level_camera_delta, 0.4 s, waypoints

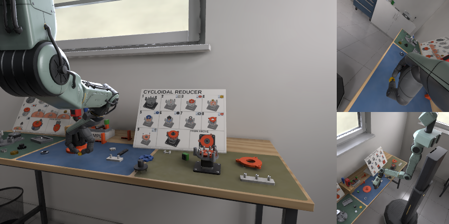R -349 289 733, 0 100 0, -95 0 31, 5, tips 22 38 129, 24 71 131, 8 53 81, -14 50 73. Base. Camera 1096, 0 17 99, 100 1 0

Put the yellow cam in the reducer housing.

R529448510500542500495t501504499i501496498m500500500r500501499 B500500500
